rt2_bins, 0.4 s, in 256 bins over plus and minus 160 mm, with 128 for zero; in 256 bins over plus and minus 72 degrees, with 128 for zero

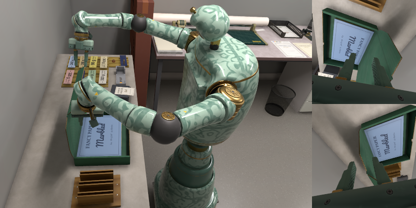R 633 -222 1142, 7 35 -93, -99 14 -3, 36. L 564 182 1122, 11 -28 -95, 99 11 8, 36. Base. Camera 436 915 1823, -14 -76 -63, -99 11 9

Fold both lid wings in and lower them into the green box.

0 128 128 128 128 128 128 171 181 140 142 122 134 129 172 128 128 128
